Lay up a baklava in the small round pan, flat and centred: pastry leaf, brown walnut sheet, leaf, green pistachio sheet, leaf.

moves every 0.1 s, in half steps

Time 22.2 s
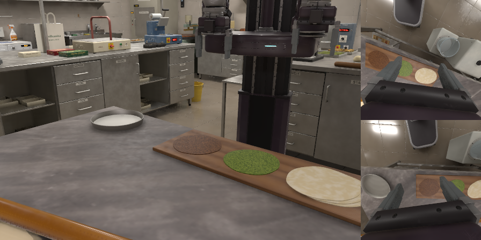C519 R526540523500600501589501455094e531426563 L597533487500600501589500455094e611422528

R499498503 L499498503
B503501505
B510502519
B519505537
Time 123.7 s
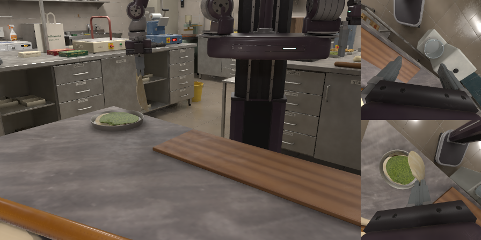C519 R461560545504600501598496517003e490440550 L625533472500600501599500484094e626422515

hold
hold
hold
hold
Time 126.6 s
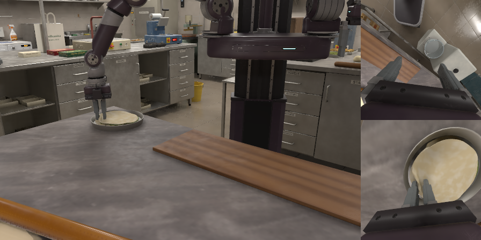C519 R422601538503600501598497517016e460486544 L625533472500600501599500484094e626422515

R502486501
R503466503
R509442510500506500519
R520422524500518502500
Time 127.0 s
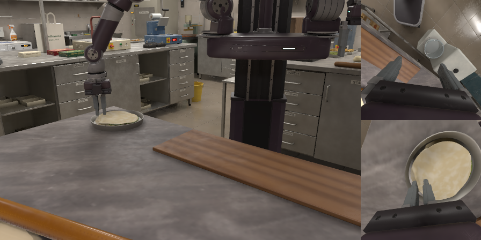C519 R422595539503600501599497516028e461480545 L625533472500600501599500484094e626422515

R533414541499526502527
R543416555498528500500
R549428566500530500519
R556440575502530500500
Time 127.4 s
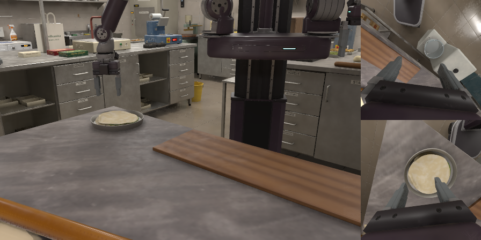C519 R430578549501600499600499496074e468462552 L625533472500600501599500484094e626422515

R555450573500528500514
R551458566500526500500
R542468553502520500506
R530476538502514500500
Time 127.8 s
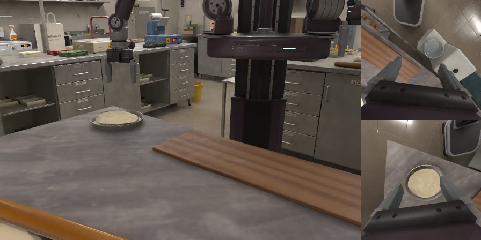C519 R440569562500600499598500478094e476452560 L625533472500600501599500484094e626422515

R518486522502510500500
R509494510
hold
hold
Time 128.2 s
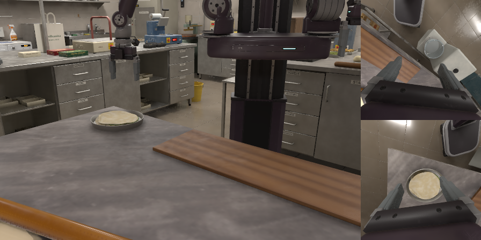C519 R442568565500600500597500474094e478450562 L625533472500600501599500484094e626422515

hold
hold
hold
hold
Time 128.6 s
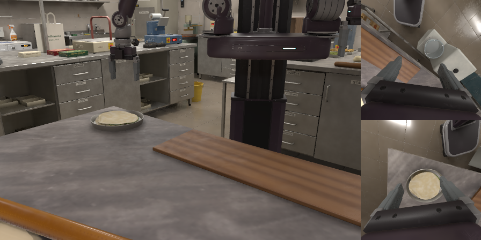C519 R442568565500600500597500474094e478450562 L625533472500600501599500484094e626422515

hold
hold
hold
hold
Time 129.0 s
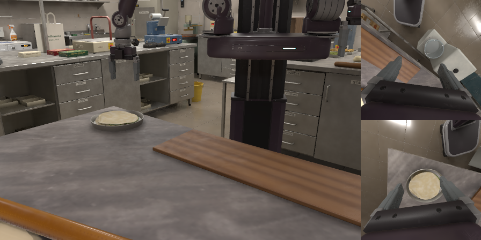C519 R442568565500600500597500474094e478450562 L625533472500600501599500484094e626422515

done
